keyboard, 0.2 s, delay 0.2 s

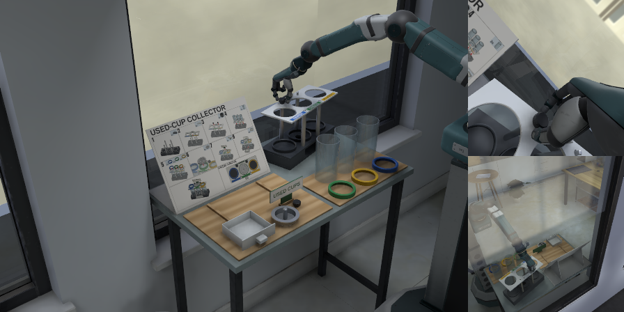R 161 850 1909, 0 100 0, -74 0 67, 17, tips 12 24 124, 18 67 125, 7 45 70. Base. Camera 1077, -1 50 87, 100 3 0

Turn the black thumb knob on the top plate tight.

> x17 thumb 4 6 -1 index -3 -6 -2
